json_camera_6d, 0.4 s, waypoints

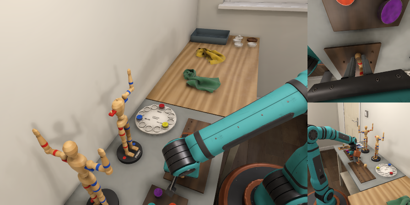R 108 263 695, 16 51 84, -96 -12 25, 19. Camera 679, -7 -77 -63
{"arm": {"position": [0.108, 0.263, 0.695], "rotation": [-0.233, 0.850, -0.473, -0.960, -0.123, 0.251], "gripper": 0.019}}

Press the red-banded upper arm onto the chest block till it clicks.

{"arm": {"position": [0.105, 0.251, 0.685], "rotation": [-0.185, 0.855, -0.484, -0.973, -0.089, 0.214], "gripper": 0.000}}
